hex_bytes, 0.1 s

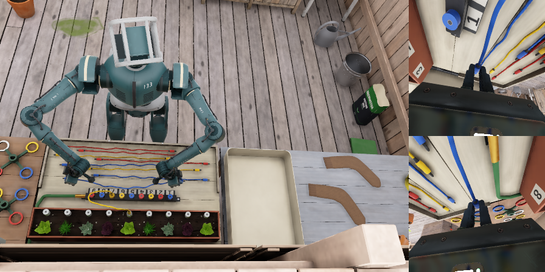R -425 1670 575, -46 89 3, -10 -2 -99, 12. L 138 1676 595, 46 88 6, -18 2 98, 12. Base. Camera 1775, 14 88 46, 99 -16 0

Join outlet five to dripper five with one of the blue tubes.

7CF80D72083E89289CFF87E57FA7527CA88F765FF9800800800
